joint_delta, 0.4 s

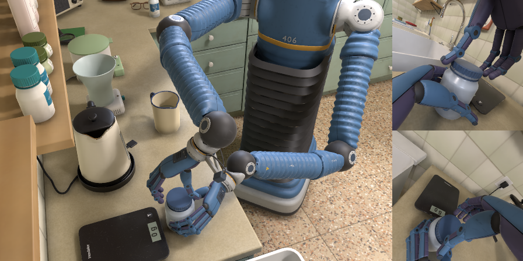R joints 109 8 -99 53 -114 98 -75, 993 -43 935, 3 1 -100, 48 -88 0, 81, tips 15 -6 141, 23 89 142, 6 90 142, -10 90 137. L joints 54 9 -35 85 7 -43 98, 989 -65 856, 51 -79 -34, -85 -51 -9, 80, tips 15 1 144, 23 -93 142, 6 -94 142, -11 -97 137. Torso joints 233. Camera 1517 281 1724, -66 -34 -67, -44 90 -2

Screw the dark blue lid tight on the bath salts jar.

R495614527646508230095501t500500500i500500500m500500500r500500500 L501499500499500499499485t503456501i498536495m500521496r500507500
